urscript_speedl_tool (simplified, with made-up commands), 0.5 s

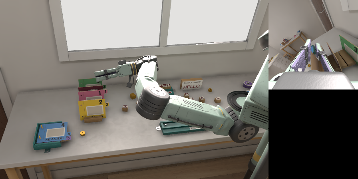R -148 616 958, -97 16 -20, -8 56 82, 14. Base. Camera 815, 1 58 81, 100 -2 0

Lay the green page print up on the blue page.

speedl(in_tool([0.068, 0.168, -0.041, -0.01, 0.05, -0.69]), a=5)
rq_move(225)
set_base([0.000, 0.000, 0.000])
